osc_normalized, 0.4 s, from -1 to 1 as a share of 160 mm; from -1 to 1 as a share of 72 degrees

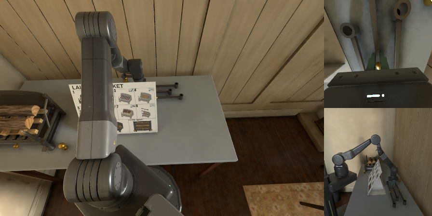R 393 -480 19, -1 0 -100, 64 -77 0, 12. Base. Camera -124 -58 809, 34 -43 -83, -78 -62 0

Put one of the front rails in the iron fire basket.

[0.009, 0.012, 0.238, 0.002, 0.000, 0.000, 1.00, 0.000, 0.000, 0.000]
